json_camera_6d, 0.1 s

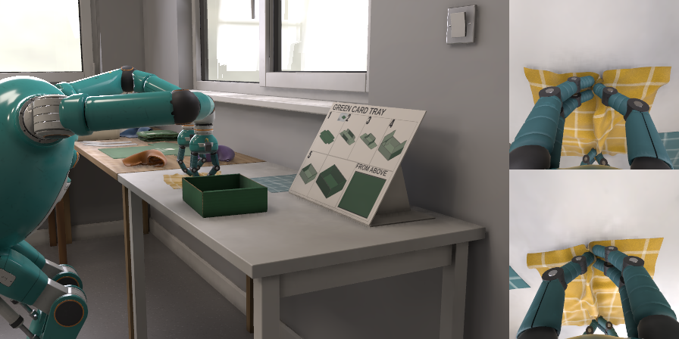R -159 34 1869, 0 99 17, -95 5 -31, 0, tips 0 -8 146, 12 6 147, -12 4 147. L -217 6 2048, 2 99 17, 97 -6 24, 0, tips 0 7 143, 12 -8 145, -12 -8 145. Base. Camera 365, -1 -99 -17
{"right": {"position": [-0.159, 0.034, 1.869], "rotation": [0.312, 0.160, -0.936, -0.950, 0.054, -0.308], "gripper": 0.000, "thumb": [0.000, -0.008, 0.146], "index": [0.012, 0.006, 0.147], "middle": [-0.012, 0.004, 0.147]}, "left": {"position": [-0.217, 0.006, 2.048], "rotation": [-0.243, -0.162, 0.956, 0.970, -0.057, 0.237], "gripper": 0.000, "thumb": [0.000, 0.007, 0.143], "index": [0.012, -0.008, 0.145], "middle": [-0.012, -0.008, 0.145]}, "base": [0.000, 0.000, 0.000]}

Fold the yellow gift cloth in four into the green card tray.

{"right": {"position": [-0.159, 0.035, 1.868], "rotation": [0.310, 0.158, -0.937, -0.951, 0.050, -0.306], "gripper": 0.000, "thumb": [0.000, 0.005, 0.140], "index": [0.012, -0.003, 0.143], "middle": [-0.012, -0.006, 0.143]}, "left": {"position": [-0.217, 0.007, 2.049], "rotation": [-0.244, -0.163, 0.956, 0.970, -0.054, 0.238], "gripper": 0.000, "thumb": [0.000, 0.001, 0.141], "index": [0.012, -0.004, 0.144], "middle": [-0.012, -0.004, 0.144]}, "base": [0.000, 0.000, 0.000]}
